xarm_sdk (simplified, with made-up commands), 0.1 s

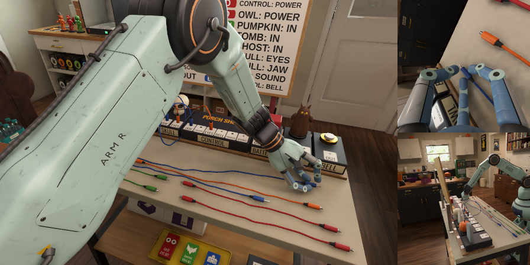R 491 -352 19, 4 -74 -67, -2 67 -74, 22, tips 0 -19 146, 16 9 146, -17 9 146. Base. Camera -41 -224 491, 77 30 -56, 36 -93 0
arm.set_servo_cartesian([490.9, -351.8, 19.1, -132.1, 0.6, -177.7])
arm.set_gripper_position(129)
arm.move_thumb(0.0, -18.9, 146.4)
arm.move_index(16.1, 8.8, 146.5)
arm.move_middle(-16.6, 9.4, 146.4)
base.move(0.0, 0.0, 0.0)

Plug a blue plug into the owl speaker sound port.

arm.set_servo_cartesian([490.9, -351.9, 18.1, -132.1, 0.6, -177.7])
arm.set_gripper_position(111)
arm.move_thumb(0.0, -16.4, 145.5)
arm.move_index(13.1, 7.7, 144.7)
arm.move_middle(-13.6, 8.1, 145.0)
